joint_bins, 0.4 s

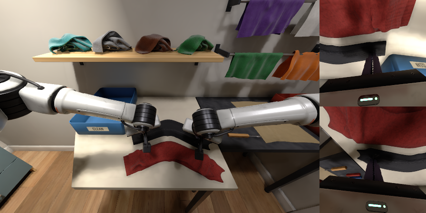R joints 99 36 -110 122 -120 88 -62, 474 -191 23, 45 -26 -85, 48 87 -1, 3. L joints 99 19 -109 108 -116 84 -65, 504 93 23, 48 20 -85, -37 93 1, 3. Torso joints 269. Base. Head 0 38. Camera 156 0 451, 79 0 -61, 0 -100 0

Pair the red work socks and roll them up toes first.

133 136 129 137 129 130 126 7 133 135 129 138 129 131 129 7 128 128 128 128 128 128
